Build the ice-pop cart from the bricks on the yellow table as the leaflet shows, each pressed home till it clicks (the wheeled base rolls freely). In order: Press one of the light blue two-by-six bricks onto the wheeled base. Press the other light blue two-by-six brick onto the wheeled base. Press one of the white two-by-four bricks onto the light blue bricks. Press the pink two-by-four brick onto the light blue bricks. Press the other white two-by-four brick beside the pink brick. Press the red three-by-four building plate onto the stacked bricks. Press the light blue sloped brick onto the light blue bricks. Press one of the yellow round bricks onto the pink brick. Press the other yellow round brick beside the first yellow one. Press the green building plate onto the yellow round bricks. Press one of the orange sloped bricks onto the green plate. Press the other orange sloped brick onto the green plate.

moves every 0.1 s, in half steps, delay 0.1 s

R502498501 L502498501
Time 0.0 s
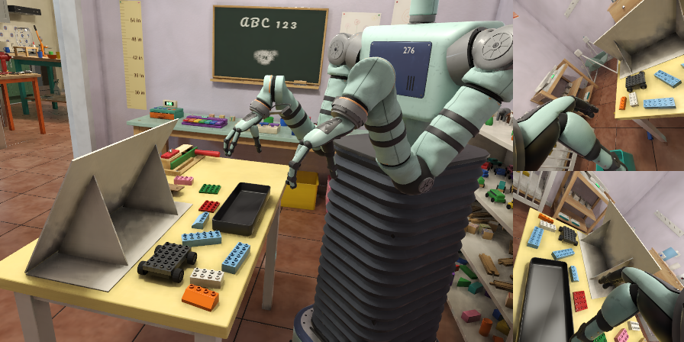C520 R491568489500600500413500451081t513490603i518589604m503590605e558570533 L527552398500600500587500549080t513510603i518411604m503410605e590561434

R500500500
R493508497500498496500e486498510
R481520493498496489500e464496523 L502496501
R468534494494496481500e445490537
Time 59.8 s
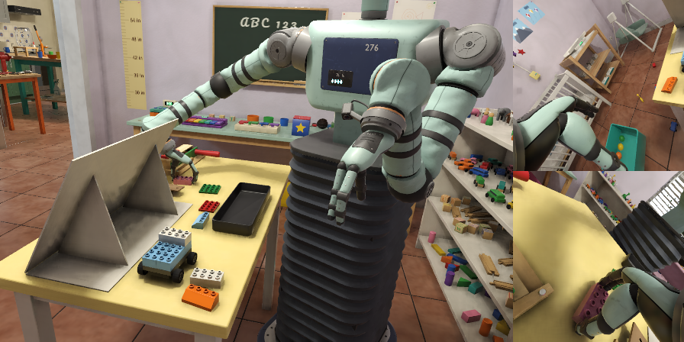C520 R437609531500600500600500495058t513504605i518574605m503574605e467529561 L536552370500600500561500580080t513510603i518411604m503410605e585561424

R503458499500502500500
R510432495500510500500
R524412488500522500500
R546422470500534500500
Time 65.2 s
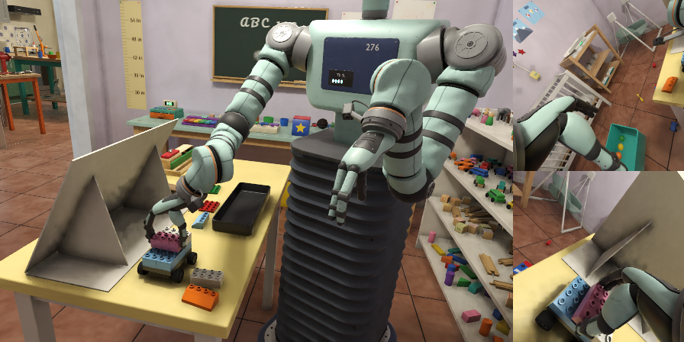C520 R456595407501600500403501525058t513504605i518574605m503574605e484549476 L537552369500600500561500580080t513510603i518411604m503410605e585561424

R502502501
R502502501
R501504503
hold
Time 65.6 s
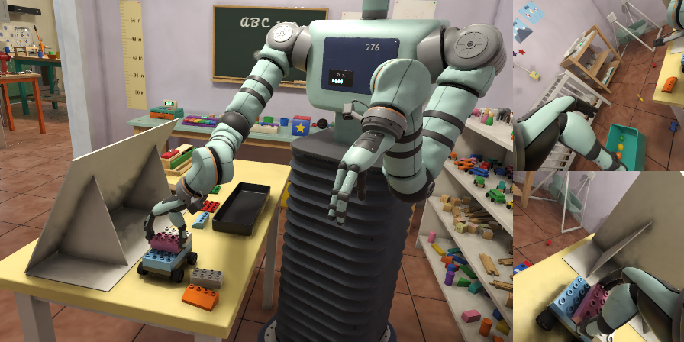C520 R456596407501600499403501525058t513504605i518574605m503574605e484549476 L537552370500600500561500580080t513510603i518411604m503410605e585561424

hold
hold
hold
R502508501t503535493i499477497m501488499
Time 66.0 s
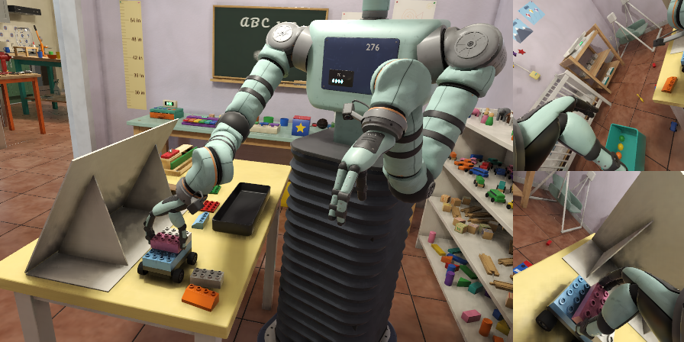C520 R456596407501600499403501525058t513504605i518574605m503574605e484549476 L537552369500600500561500580080t513510603i518411604m503410605e585561424

R501514503t503538492i499475497m501487499
R503518503500500500500t503539491i499474496m501486498
R503524503
R501524503
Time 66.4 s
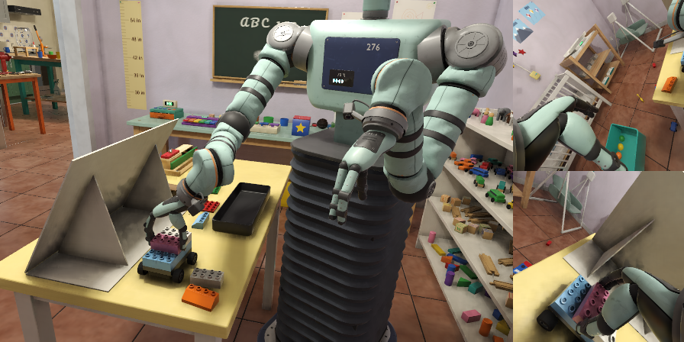C520 R456597406500600499403500525057t513504604i518574605m504574605e484548475 L537552370500600500561500580080t513510603i518411604m503410605e585561424

R501524503
hold
hold
hold
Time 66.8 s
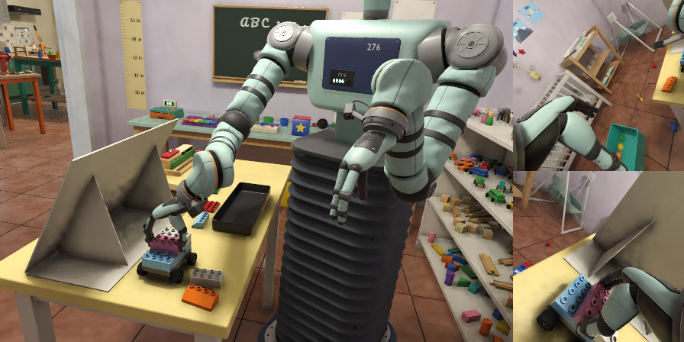C520 R456597406500600499403500525057t513504604i518573605m504574605e484548475 L537552370500600500561500580080t513510603i518411604m503410605e585561424

R502510505t501521499i500487500m500493500
R502498505t500501500i500500501m500500501e493500506
R503498503t500499500i500501500m500501500
Rt500499500i500501500m500501500
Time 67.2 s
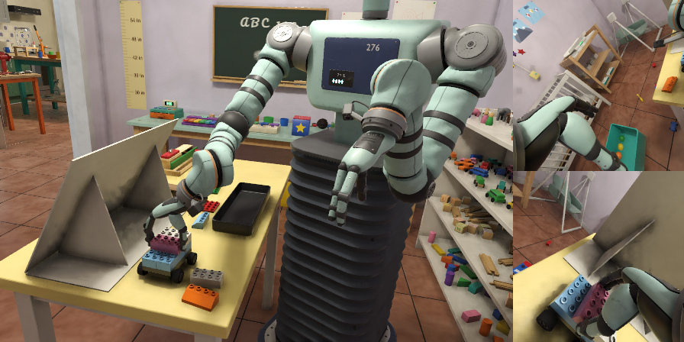C520 R455597406500600500403501525061t513502604i518575606m504575605e483548476 L536553369500600500561500580080t513510603i518411604m503410605e585561424

R503498503t500499500i500502500m500502500
R503492503t500498500i500502500m500503500
R503472503t500492500i500508500m500509500
R507452498
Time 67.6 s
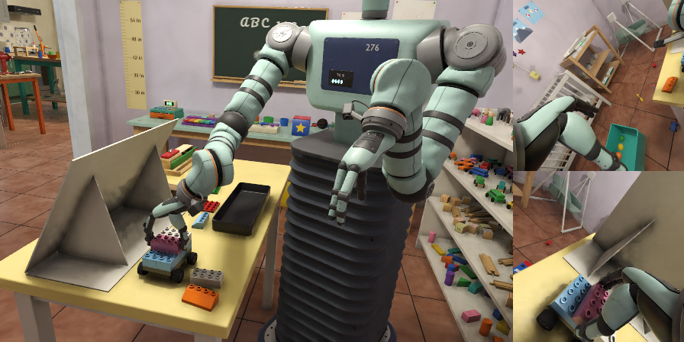C520 R456595407501600499403501525067t513499604i518579606m504579605e483548476 L537552369500600500561500580080t513510603i518411604m503410605e585561424

R538450484500496500500t500495500m500505500
R571458471500490500500t500499500
R586484464501488503500t500501500
R586512464501488503500e537494469
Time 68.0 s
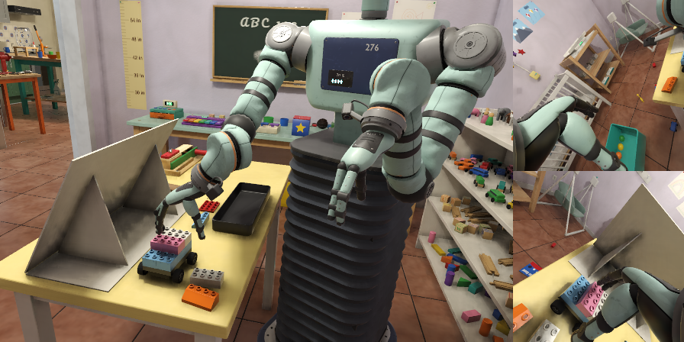C520 R468587401500600499402500519078t513494604i518584605m504584605e491550472 L537552369500600500561500580080t513510603i518411604m503410605e585561424

R563534475500490500500t500501500e519492479
R535546488500492500500e509494488
R517542496e503494493
R506530500
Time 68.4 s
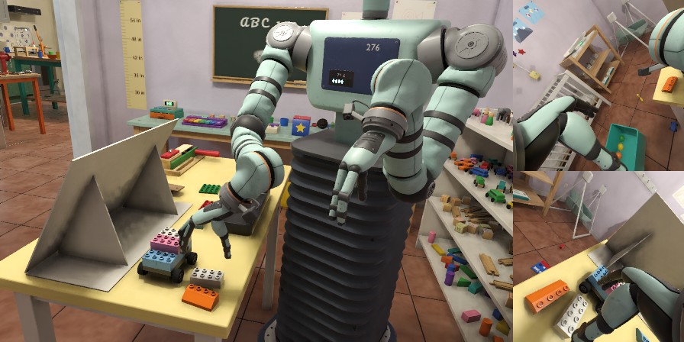C520 R478597397499600500401499513077t513495604i518584605m504584605e494548469 L537552369500600500561500580080t513510603i518411604m503410605e585561424

R501514503
hold
hold
hold
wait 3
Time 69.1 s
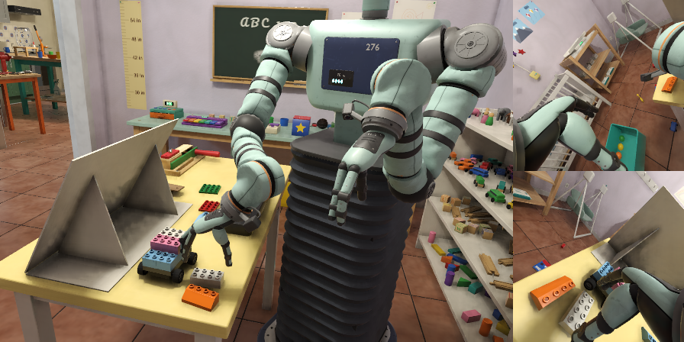C520 R478599397500600500401500513077t513495604i518584605m504584605e494548469 L537552369500600500561500580080t513510603i518411604m503410605e585561424

hold
R499506504t500501500i500499500m500499500
R499516504
R501524503
R501528503
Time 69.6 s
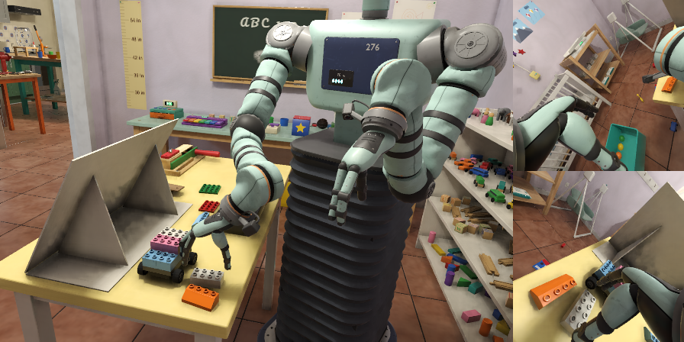C520 R478603397500600500401500513075t513496604i518583606m504583605e494548468 L537552369500600500561500580080t513510603i518411604m503410605e585561424

R501528503
R502524501
R502516501
R501510503
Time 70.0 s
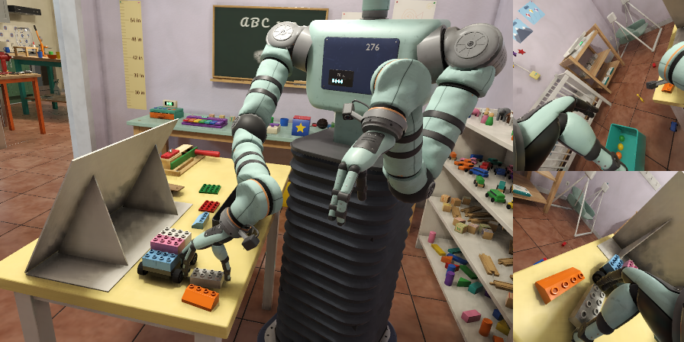C520 R478609397500600500401500513075t513496604i518583606m504583605e495548467 L537552369500600500561500580080t513510603i518411604m503410605e585561424

hold
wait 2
Rt500503500i500498500m500497500
Rt500506500i500496500m500495500
Ri500496500m500495500
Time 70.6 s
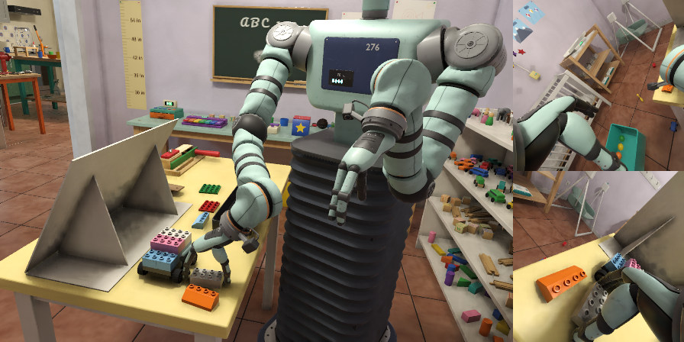C520 R478609397500600500401500513072t513497604i518582606m504582605e495548467 L537552369500600500561500580080t513510603i518411604m503410605e585561424

Rt500505500i500496500m500495500
Rt500505500i500496500m500495500
Rt500505500i500496500m500495500
Rt500501500i500496500m499500500
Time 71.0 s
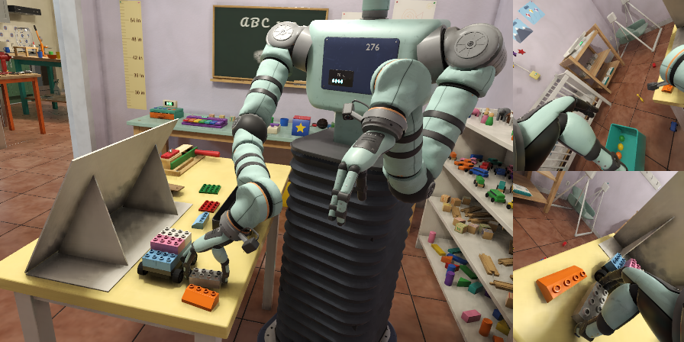C520 R478609397500600500401500513062t513503604i518577606m504577605e495548467 L537552369500600500561500580080t513510603i518411604m503410605e585561424

Rt500505500i500498500m500498500
Rt500517500i500491501m500495500
Rt501529497i499484500m500491499
Rt502531496i499481499m500489499
